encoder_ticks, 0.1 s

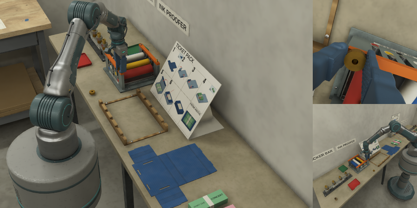R joints -47 51 76 0 53 43, 484 485 129, -1 0 -100, -6 100 0, 27. Torso joints 275. Base. Camera -158 -1248 1324, 35 71 -61, 90 -45 -1
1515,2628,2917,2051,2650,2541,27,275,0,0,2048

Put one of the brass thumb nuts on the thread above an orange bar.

1516,2636,2902,2040,2655,2865,0,275,0,0,2048
